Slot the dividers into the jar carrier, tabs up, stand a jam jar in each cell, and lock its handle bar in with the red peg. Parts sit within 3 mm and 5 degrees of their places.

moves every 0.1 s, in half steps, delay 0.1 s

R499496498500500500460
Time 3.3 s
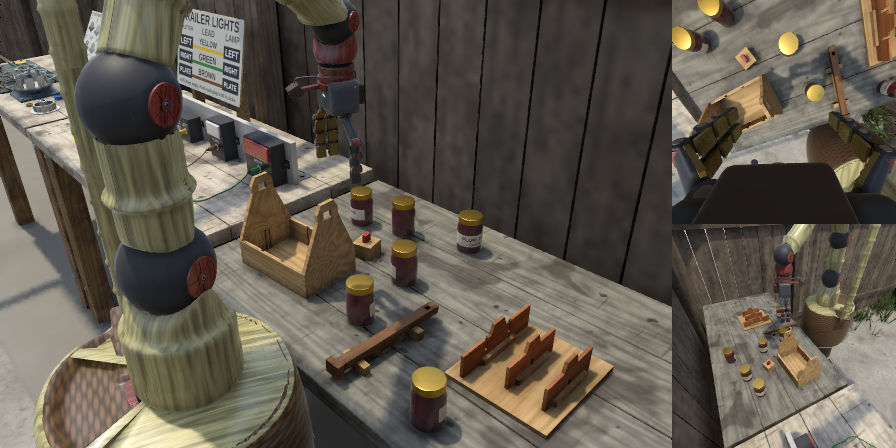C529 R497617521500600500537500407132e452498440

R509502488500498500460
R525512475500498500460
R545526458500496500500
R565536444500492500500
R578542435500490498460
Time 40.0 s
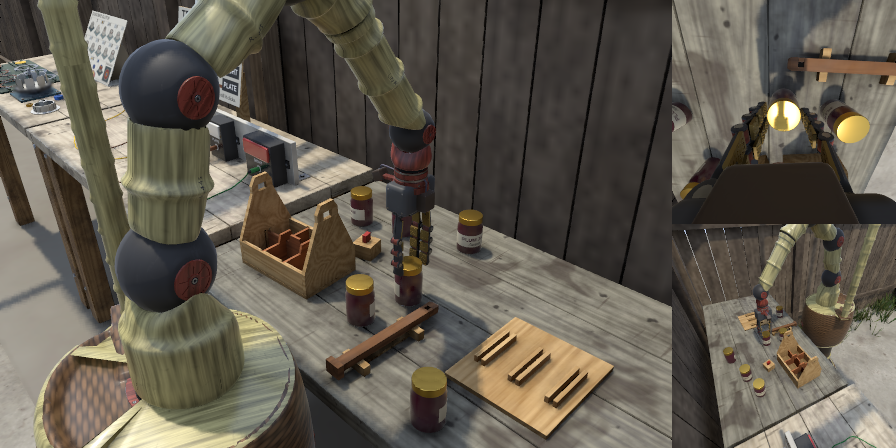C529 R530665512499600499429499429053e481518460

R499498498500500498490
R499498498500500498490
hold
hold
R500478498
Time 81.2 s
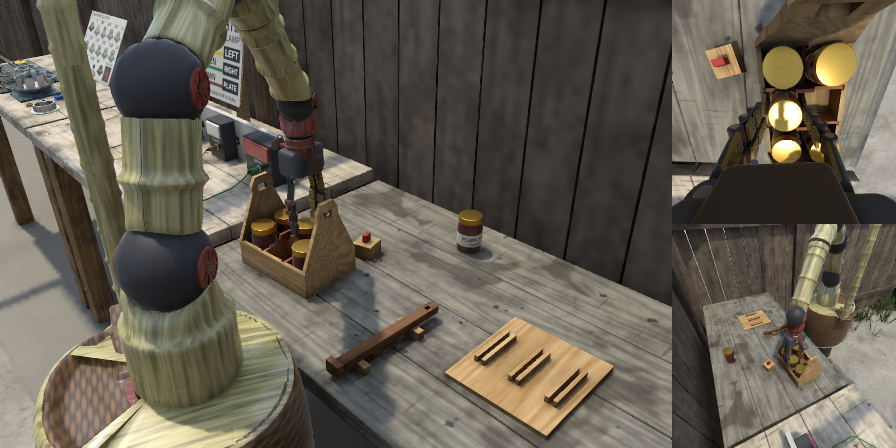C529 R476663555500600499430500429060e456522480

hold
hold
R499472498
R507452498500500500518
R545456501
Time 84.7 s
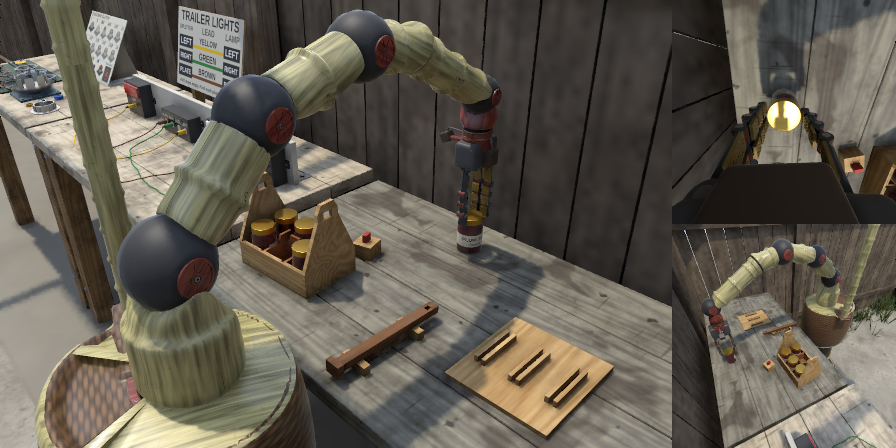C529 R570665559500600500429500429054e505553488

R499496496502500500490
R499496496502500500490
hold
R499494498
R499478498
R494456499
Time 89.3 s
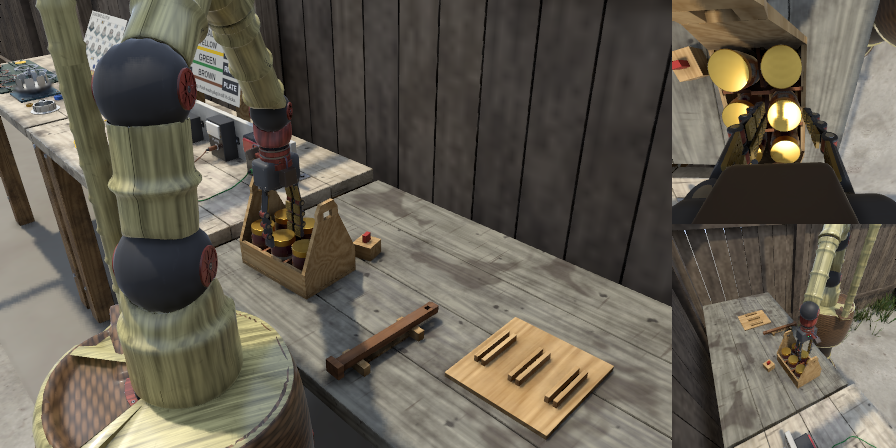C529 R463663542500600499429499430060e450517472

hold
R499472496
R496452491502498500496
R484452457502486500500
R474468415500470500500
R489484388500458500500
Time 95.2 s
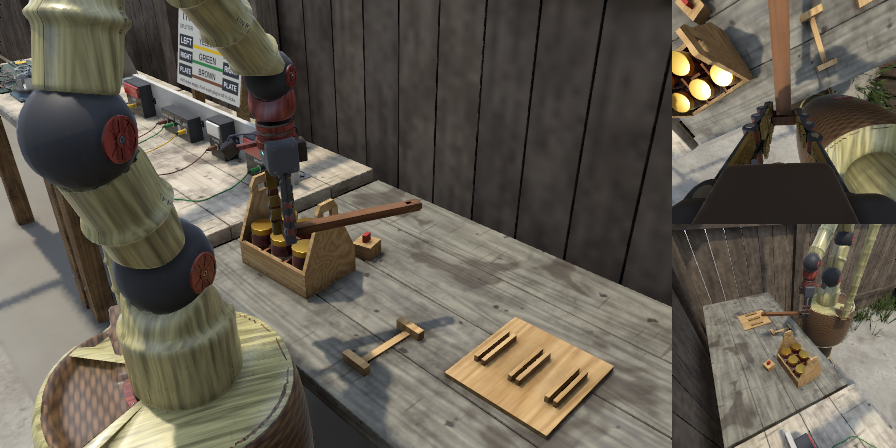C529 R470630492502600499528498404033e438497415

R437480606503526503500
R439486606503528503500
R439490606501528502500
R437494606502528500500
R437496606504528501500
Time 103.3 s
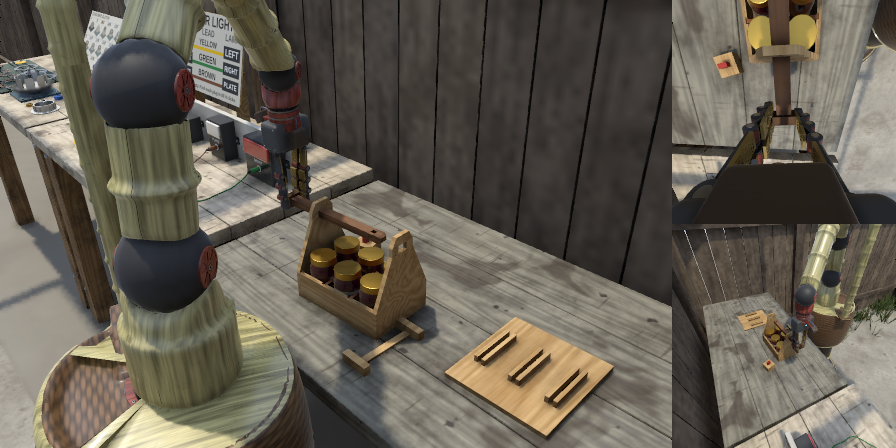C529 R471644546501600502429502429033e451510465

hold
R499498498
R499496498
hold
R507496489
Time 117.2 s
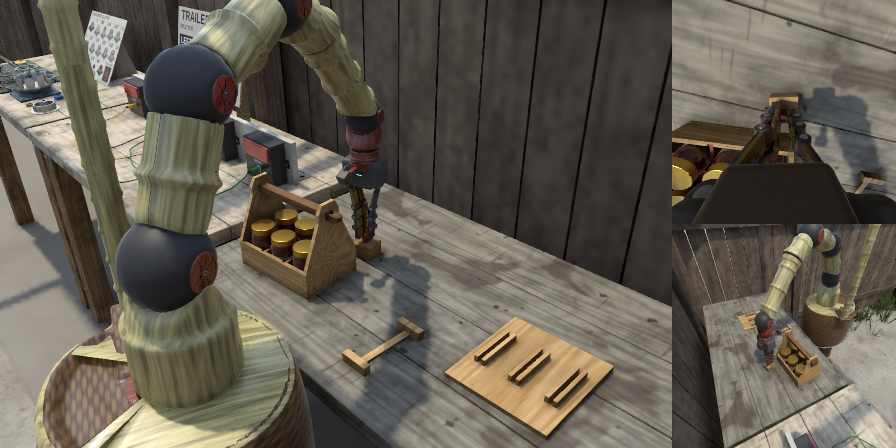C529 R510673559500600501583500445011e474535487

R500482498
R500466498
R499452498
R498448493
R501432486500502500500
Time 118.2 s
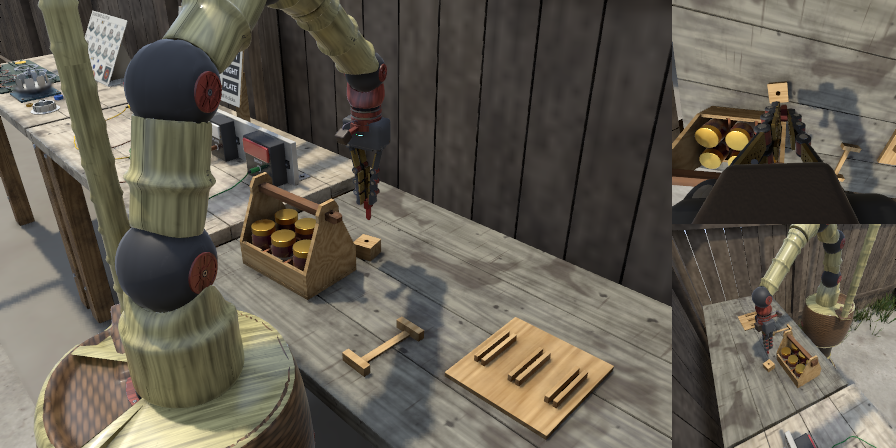C529 R511642552500600501580501440010e468517470

R461422431498512500500
R445442421498512500500
R434462418498510501500
R434476426500508502500
R446488441498506501500
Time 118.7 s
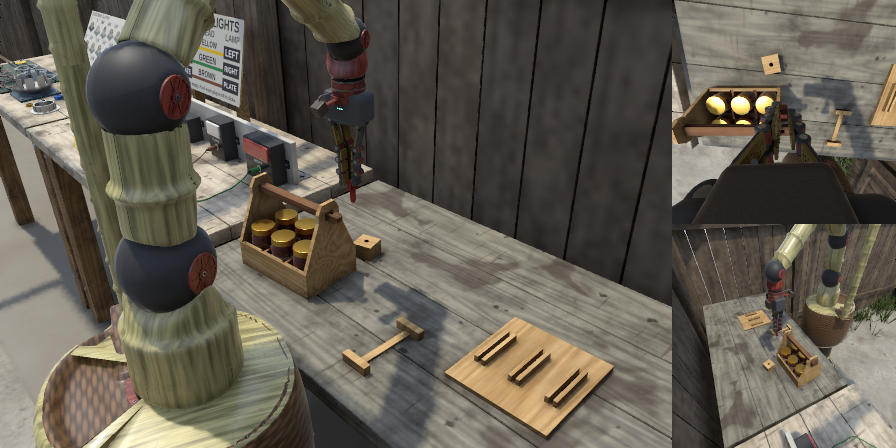C529 R500627535500600501574500432010e458506453

R463496460498504501500
R481498479
hold
hold
hold
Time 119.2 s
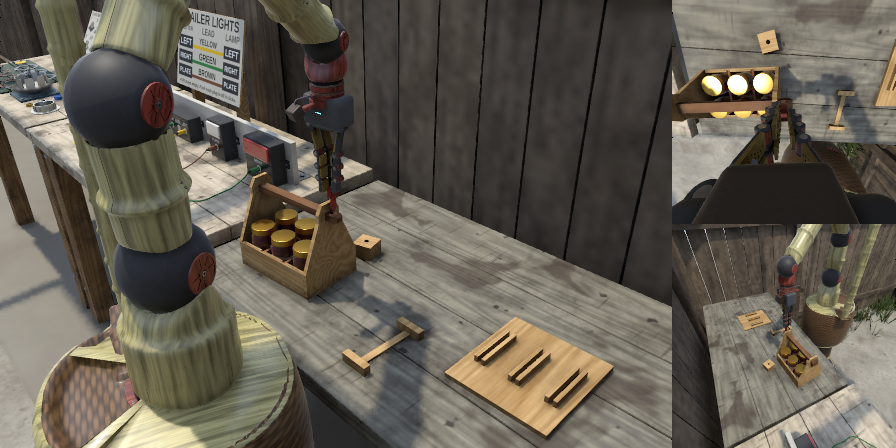C529 R492626526500600500572500430010e453503445

hold
hold
R497496497
R497496497
hold
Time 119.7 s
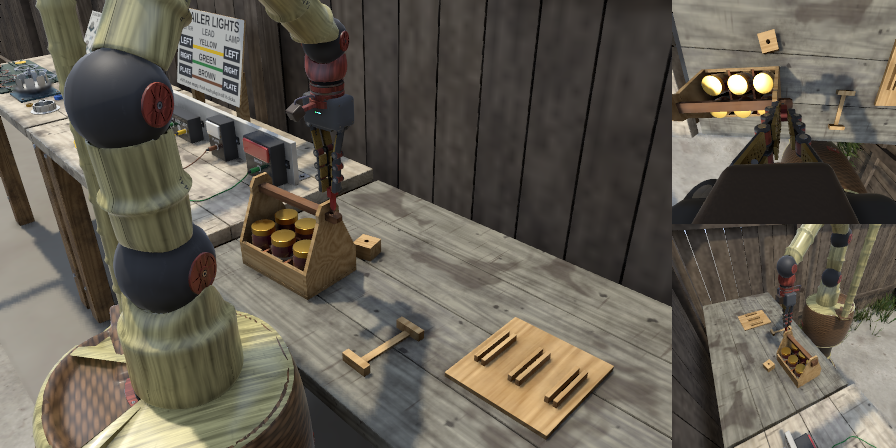C529 R492626526500600500572500430010e453503445

hold
R494502499
R490508500
R492512500
R496512499500502500500
R499512498
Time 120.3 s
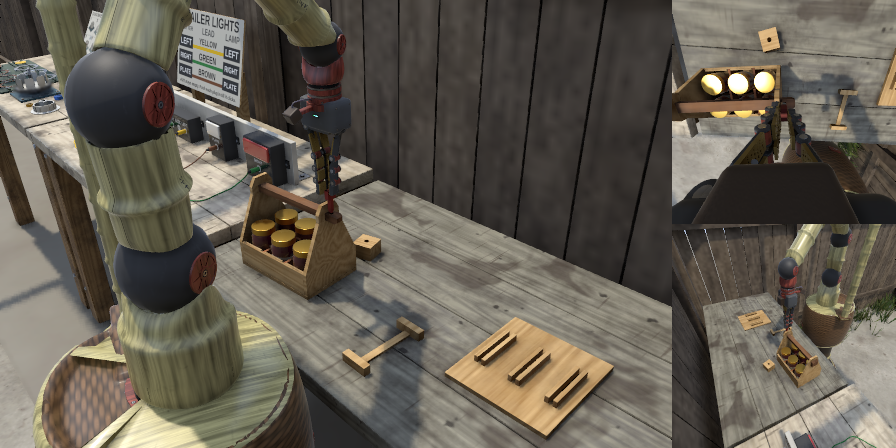C529 R491628526500600500572500430010e453503446

R499512496
R499518496
R499522498500500500510
R498516500
hold
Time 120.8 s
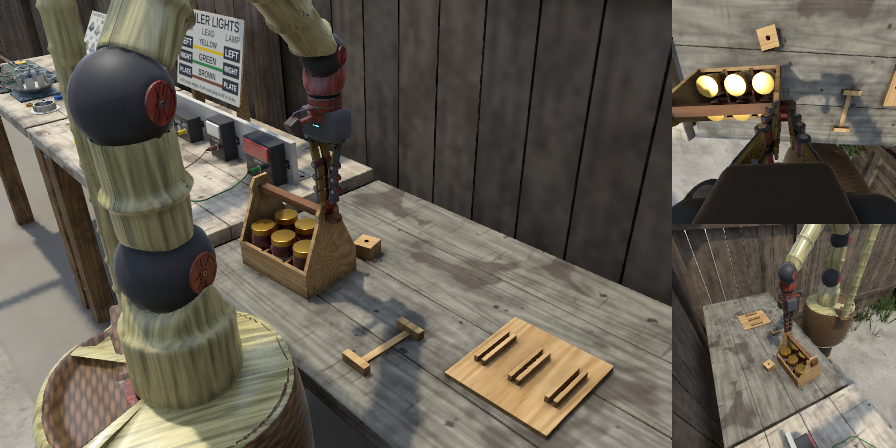C529 R491633526500600500571500430010e454505448

hold
hold
hold
hold
hold
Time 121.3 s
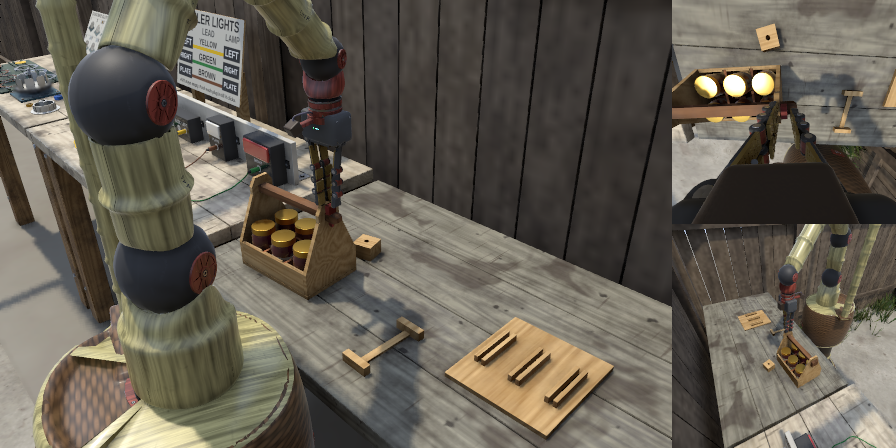C529 R491634527500600500571500430020e454505449

R499478496
R497456495500500500540
R496422491500500498540
R490398481500500500540
R481380467500500500540
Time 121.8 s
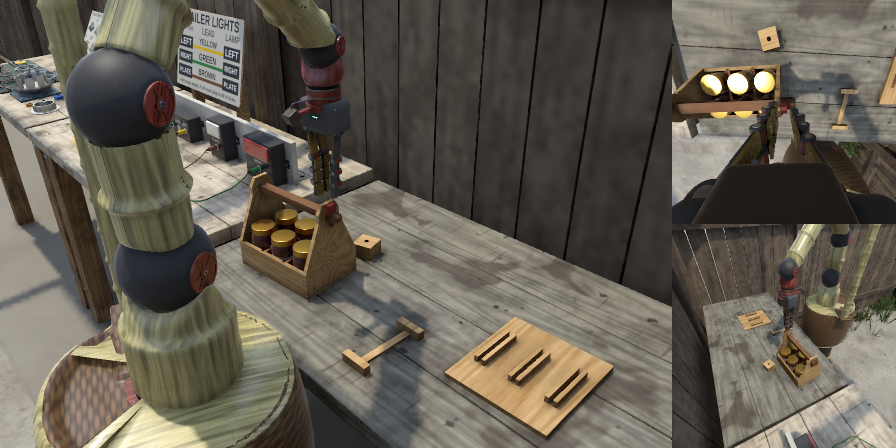C529 R490626526500600500571500430020e452503444

R477382453500500500540
R477406453500500500540
R480436462498500501540
R489468479498500501540
R498488493498500501540
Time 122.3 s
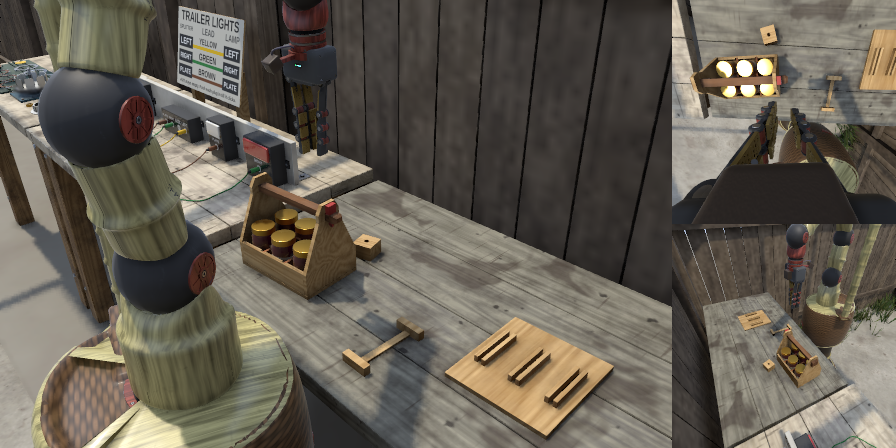C529 R485599515500600501571500430027e443497425

R499498498498500501540
R499498498500500500536
hold
hold
hold
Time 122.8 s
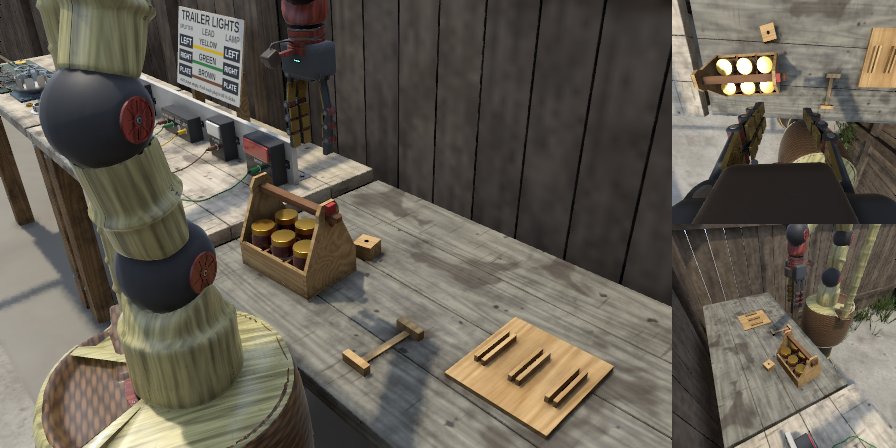C529 R485599516500600500571500430066e443497425

hold
hold
hold
hold
hold
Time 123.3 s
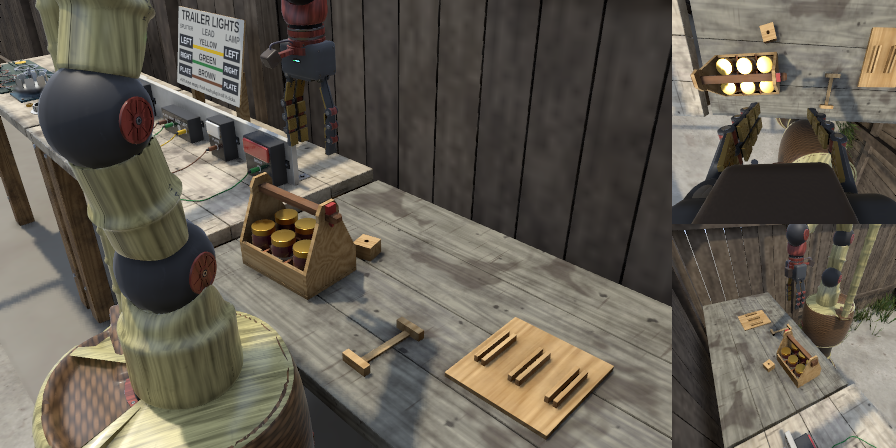C529 R485599515500600500571500430076e443497425

hold
hold
hold
hold
hold
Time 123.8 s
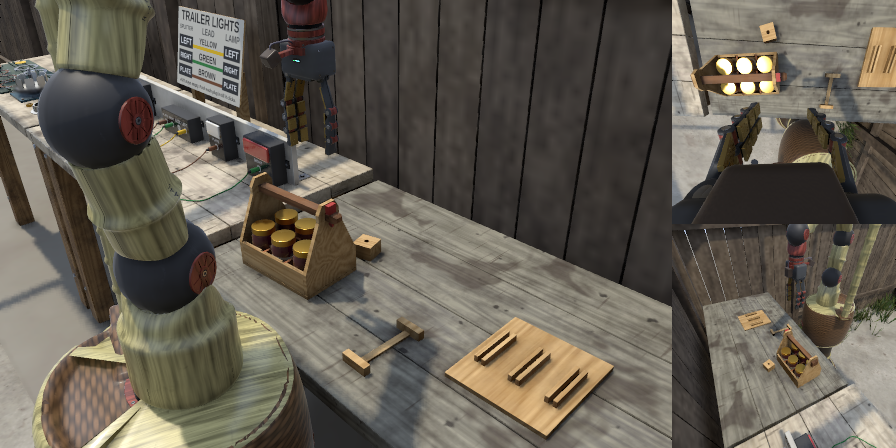C529 R485599515500600500571500430076e443497425

hold
hold
hold
hold
hold
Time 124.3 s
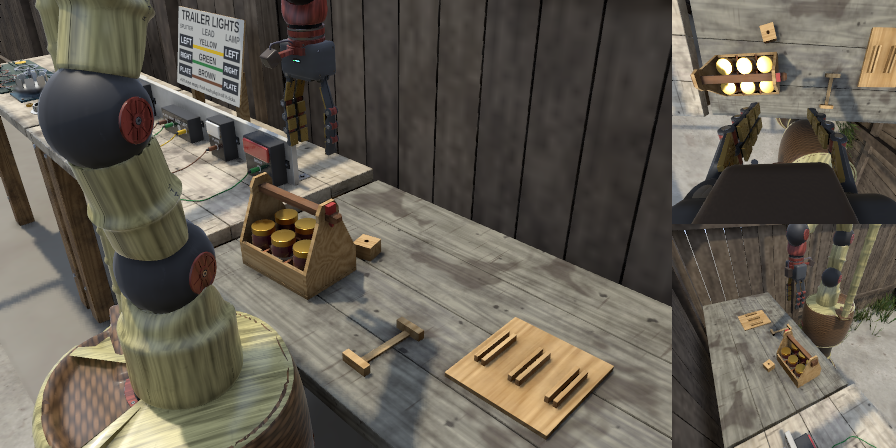C529 R485599515500600500571500430076e443497425

done
